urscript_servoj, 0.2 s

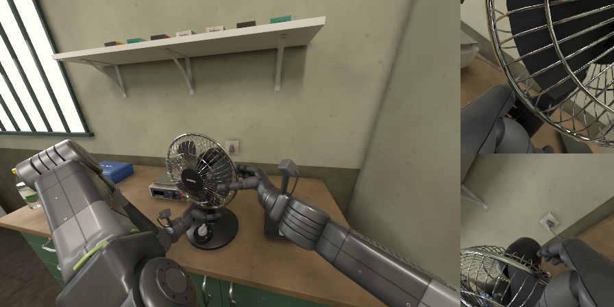R joints 91 -18 -84 84 -150 19 -39, 269 422 273, -54 83 -11, 84 55 2, 96, tips 16 -11 123, 21 104 125, 4 104 125, -13 105 121, -28 103 103. L joints 43 122 -110 128 100 68 62, 259 519 93, 92 -35 -16, -38 -91 -17, 47, tips 15 -15 124, 21 -78 125, 4 -77 125, -12 -79 122, -27 -81 109. Torso joints 277. Camera 67 84 505, 48 80 -37, 85 -53 -4
servoj([1.5802, -0.3206, -1.4626, 1.4602, -2.6103, 0.3345, -0.6784]) # right
rq_move(0) # right
set_thumb([0.016, -0.011, 0.123]) # right
set_index([0.021, 0.104, 0.125]) # right
set_middle([0.004, 0.104, 0.125]) # right
set_ring([-0.013, 0.105, 0.121]) # right
set_little([-0.028, 0.103, 0.103]) # right
servoj([0.7427, 2.1265, -1.9169, 2.2283, 1.7387, 1.1843, 1.0866]) # left
rq_move(129) # left
set_thumb([0.015, -0.015, 0.124]) # left
set_index([0.021, -0.078, 0.125]) # left
set_middle([0.004, -0.077, 0.125]) # left
set_ring([-0.012, -0.079, 0.122]) # left
set_little([-0.027, -0.081, 0.109]) # left
set_torso([0.277])

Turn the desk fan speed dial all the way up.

servoj([1.5922, -0.2765, -1.4651, 1.4923, -2.5911, 0.3233, -0.6815]) # right
set_thumb([0.015, -0.011, 0.124]) # right
set_index([0.022, 0.103, 0.125]) # right
set_middle([0.004, 0.104, 0.126]) # right
set_ring([-0.012, 0.104, 0.121]) # right
servoj([0.7314, 2.1488, -1.9480, 2.2179, 1.6970, 1.2101, 1.1267]) # left
rq_move(117) # left
set_thumb([0.015, -0.013, 0.125]) # left
set_index([0.021, -0.080, 0.125]) # left
set_middle([0.004, -0.080, 0.125]) # left
set_ring([-0.012, -0.080, 0.122]) # left
set_little([-0.027, -0.083, 0.109]) # left
